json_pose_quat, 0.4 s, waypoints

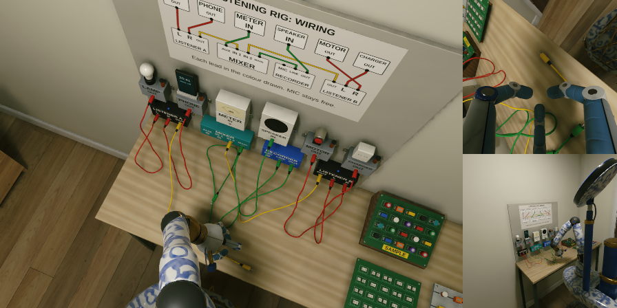R 374 -36 72, 14 -59 -80, -8 80 -60, 26, tips 0 -21 133, 18 10 132, -18 10 132. Base. Camera 199 -93 1282, 35 13 -93, 38 -92 1
{"arm": {"position": [0.374, -0.036, 0.072], "rotation": [0.053, -0.058, 0.946, -0.313], "gripper": 0.026, "thumb": [0.000, -0.021, 0.133], "index": [0.018, 0.010, 0.132], "middle": [-0.018, 0.010, 0.132]}, "base": [0.000, 0.000, 0.000]}

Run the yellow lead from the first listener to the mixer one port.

{"arm": {"position": [0.355, -0.081, 0.041], "rotation": [0.001, 0.020, 0.957, -0.291], "index": [0.019, 0.010, 0.132]}}
